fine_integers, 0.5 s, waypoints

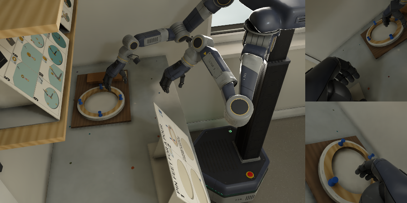R 651 -95 92, 0 0 -100, 91 41 0, 82, tips 15 -2 124, 21 95 125, 4 95 126, -12 96 122, -28 96 106. L 401 150 246, 0 0 -100, -100 1 0, 45, tips 15 -17 124, 21 -77 125, 4 -77 125, -13 -77 121, -27 -79 109. Base. Camera 591 1105 1088, -7 -72 -69, -99 15 -5
65110,-9550,9157,17073,26360,53,8184,1470,-161,12437,2058,9508,12505,422,9537,12559,-1247,9611,12198,-2760,9632,10639,40140,14954,24625,-22140,22271,-5,4493,1531,-1705,12437,2108,-7712,12544,381,-7685,12502,-1282,-7698,12136,-2742,-7891,10935,0,0,0

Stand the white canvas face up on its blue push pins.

65151,-9750,5449,17072,26361,52,6563,1486,706,12443,2053,8438,12505,426,8662,12559,-1243,8907,12196,-2767,9098,10904,40145,14912,24708,-22222,22174,-24,4475,1536,-1714,12438,2086,-7731,12525,405,-7617,12504,-1285,-7701,12133,-2717,-7883,10926,2,-3,-3
